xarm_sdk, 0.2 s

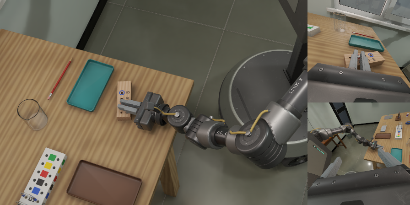R 442 -188 415, 7 91 -40, 99 -11 -8, 110. L 686 117 43, 75 -62 -21, -64 -77 -1, 9. Camera 657 813 1378, -4 -45 -89, -95 29 -10
right.set_servo_cartesian([442.1, -187.9, 415.4, -169.4, -65.9, 73.9])
right.set_gripper_position(850)
left.set_servo_cartesian([685.8, 117.4, 43.3, -178.0, -77.7, -41.8])
left.set_gripper_position(67)

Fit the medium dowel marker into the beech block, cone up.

right.set_servo_cartesian([441.8, -187.7, 415.7, -169.4, -65.9, 74.0])
left.set_servo_cartesian([686.1, 117.5, 43.3, -177.9, -77.7, -42.1])
left.set_gripper_position(4)
